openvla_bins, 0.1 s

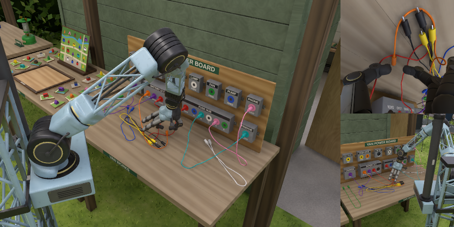R -23 82 1605, -17 68 72, -98 -8 -16, 26, tips 0 -26 158, 30 124 157, 0 24 160, -30 124 157. Base. Camera 985, 1 -84 -54

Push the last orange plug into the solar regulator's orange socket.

129 127 128 128 129 129 44 128 128 128 128 128 128 128 128 128 128 128 128 128 128 128
